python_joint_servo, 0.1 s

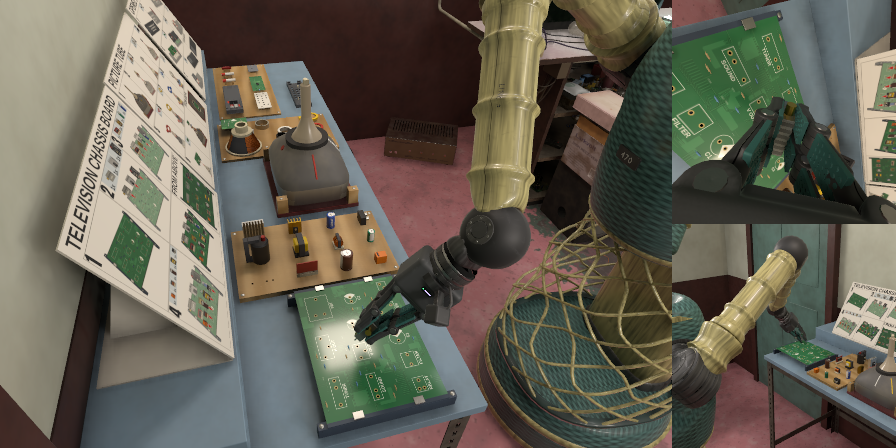R joints 126 -13 47 91 -93 -53 49, 778 257 90, 62 -8 -78, 63 -53 56, 12. Torso joints 518. Camera 913 668 658, -13 -75 -65, -99 16 2
arm.servo_j([2.198, -0.233, 0.828, 1.594, -1.624, -0.919, 0.849])
arm.gripper.move(0.012)
torso.move(0.518)

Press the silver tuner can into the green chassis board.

arm.servo_j([2.141, -0.221, 0.871, 1.491, -1.493, -0.974, 0.557])
arm.gripper.move(0.000)
torso.move(0.519)
